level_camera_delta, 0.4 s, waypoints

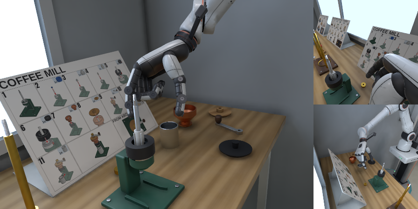R -22 231 584, -5 83 -55, -100 0 9, 65, tips 21 7 176, 21 126 178, 9 62 106, -14 57 94, -31 55 85. Base. Camera 1168, -3 35 94, 100 8 0

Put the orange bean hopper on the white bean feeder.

R551519589489550504501t500500500i500500500m500500500r500500500l501499499
